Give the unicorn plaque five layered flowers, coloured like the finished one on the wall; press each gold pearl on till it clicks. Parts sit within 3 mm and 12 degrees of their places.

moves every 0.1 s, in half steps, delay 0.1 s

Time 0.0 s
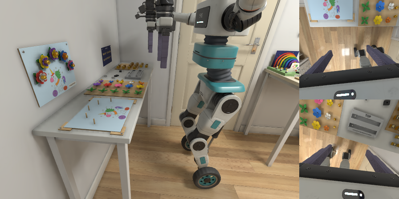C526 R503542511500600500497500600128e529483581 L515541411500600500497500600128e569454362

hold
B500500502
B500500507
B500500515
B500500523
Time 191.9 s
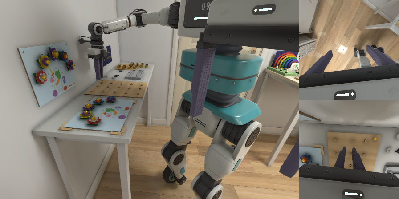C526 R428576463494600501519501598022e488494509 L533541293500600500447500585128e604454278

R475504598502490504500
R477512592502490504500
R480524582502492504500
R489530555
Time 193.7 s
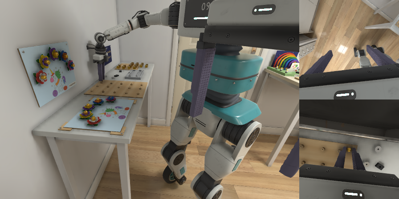C526 R421588489491600501511500599022e493495513 L533541293500600500447500585128e604454278

hold
hold
R500490500
R500474500
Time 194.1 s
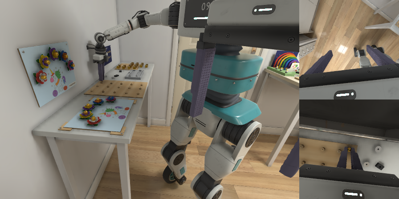C526 R421588489491600501511500599013e493495513 L533541293500600500447500585128e604454278

R507456485500502500500
R518442461500506500500
R529450436500510500500
R539474413499512497500
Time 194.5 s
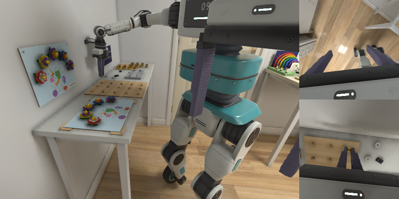C526 R425577481490600501515500599013e496494514 L533541293500600500447500585128e604454278

R544492402499512497500
R544500398498512499500
R543500399498514499500
R545500401498514499500
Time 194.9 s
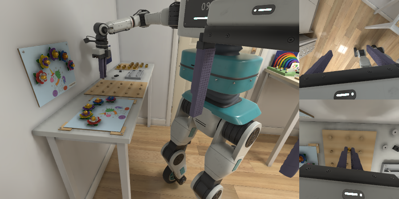C526 R434576459491600502525500597013e491494511 L533541293500600500447500585128e604454278

R545500401500512500500e455492466
R545500401500512500500e449486458 Le500492500
R546502399498514499500e446488451
R543500399498514499500e445490441
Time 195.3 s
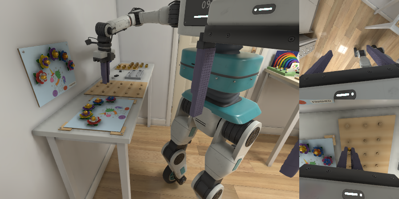C526 R443576440491600504533499594013e483492505 L533541293500600500447500585128e604453278

R544504402498514499500e443488433
R543510404498512499500e445494427
R535518423498510499500e457502437
R520526454
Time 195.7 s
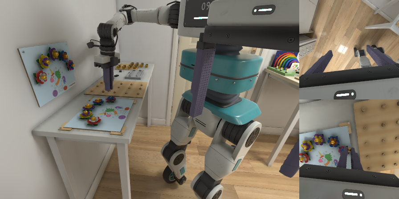C526 R453577419492600504542500591013e470490490 L533541293500600500447500585128e604453278

R509524479
hold
hold
hold
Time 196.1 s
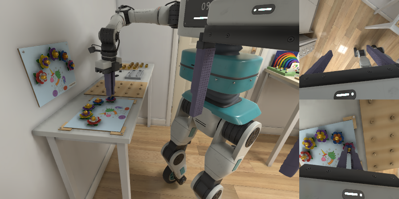C526 R455581414492600504543500590013e467492484 L533541293500600500447500585128e604453278

R500500500
hold
R500504500
R498506499
R498506499
R500508500
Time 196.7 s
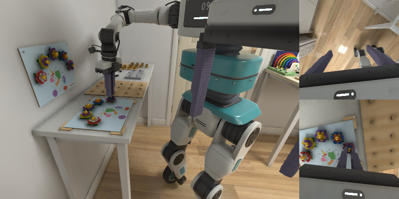C526 R454582414492600504543500590013e466492483 L533541293500600500447500585128e604453278

R502510501
R500508500500500500510
R500504500500500500509
hold
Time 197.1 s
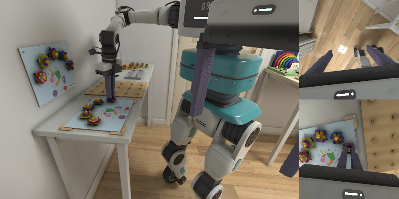C526 R454584414492600504543500590013e466493483 L533541293500600500447500585128e604453278

hold
R498492499498500496500
R498482499494500487500
R499480502493500486500
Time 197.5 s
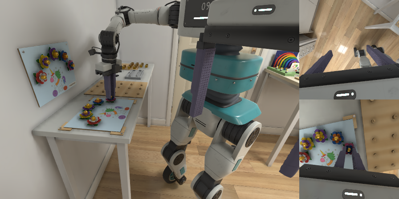C526 R454583414494600503543500590022e466493483 L533541293500600500447500585128e604453278

hold
R500498500
hold
R500500500500500500478
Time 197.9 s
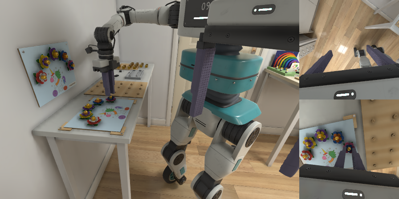C526 R454581414500600500543500590022e468492486 L533541293500600500447500585128e604453278

R500500500
hold
hold
hold
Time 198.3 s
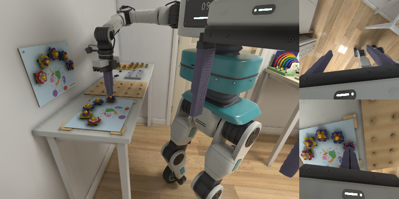C526 R454581414500600500543500590000e468492486 L533541293500600500447500585128e604453278

hold
R500504500
R500512500
R500518500
R500520500
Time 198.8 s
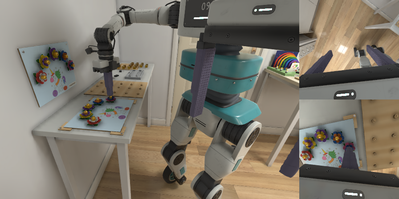C526 R454582414500600500543500590000e468493485 L533541293500600500447500585128e604453278

R502528501
R501536503501500498500
R501538503
hold
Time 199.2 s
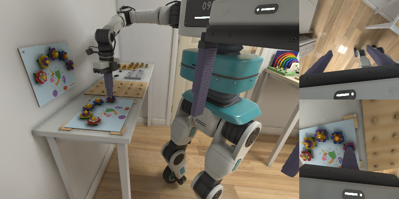C526 R454582414499600500543501590000e467493485 L534541293500600500447500585128e604453278

hold
R501522503
R502500504501500498540
R502462511501500498540
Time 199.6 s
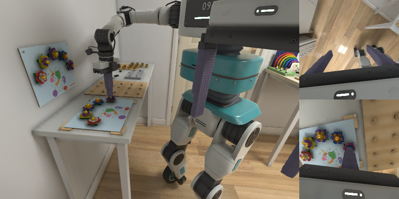C526 R454582414500600500543500590000e467493485 L533541293500600500447500585128e604453278

R503422518500500500540
R507408540499500502540e534472550
R511418564500500500540
R511434579499500497533
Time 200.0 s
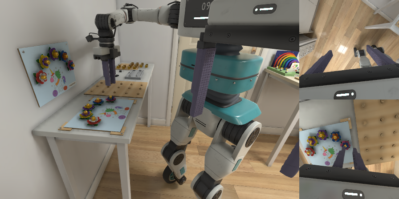C526 R456565423499600500543500590046e475489496 L533541293500600500447500585128e604453278

R512448581
R511462564
R508476543
R503490521
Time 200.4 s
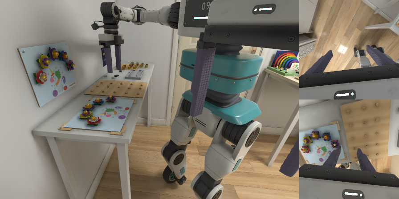C526 R458556437500600499543501590060e486491507 L533541293500600500447500585128e604453278

R500498507
R500500500502500501500
hold
R500502500
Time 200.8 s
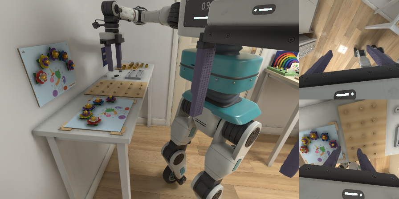C526 R458555438500600500543500590060e486491507 L533541293500600500447500585128e604453278

hold
hold
R500500500
hold
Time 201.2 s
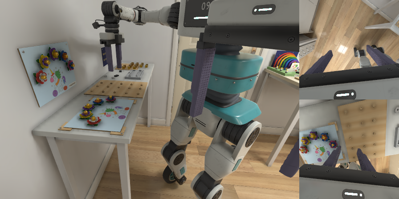C526 R458556438500600500543500590060e486491508 L533541293500600500447500585128e604453278

hold
hold
hold
hold
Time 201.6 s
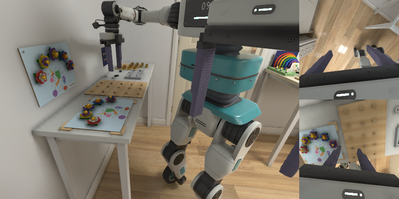C526 R458555438500600500543500590060e486491508 L533541293500600500447500585128e604453278

hold
hold
hold
hold
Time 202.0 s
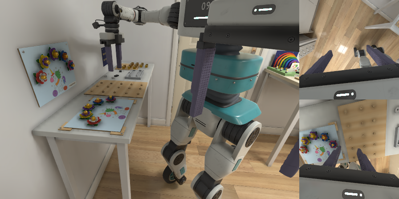C526 R458555438500600500543500590060e486491508 L533541293500600500447500585128e604453278

done
